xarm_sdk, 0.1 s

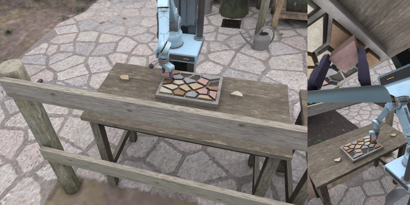R 503 62 97, 0 0 -100, -54 -84 1, 55. Base. Camera 1856 490 1184, -68 -26 -69, -31 95 -6
arm.set_servo_cartesian([503.3, 62.1, 97.2, 179.7, 0.0, -32.6])
arm.set_gripper_position(644)
base.move(0.0, 0.0, 0.0)

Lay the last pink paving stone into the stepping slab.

arm.set_servo_cartesian([499.6, 117.7, 97.2, 179.7, 0.0, -28.6])
arm.set_gripper_position(534)
base.move(0.0, 0.2, 0.0)
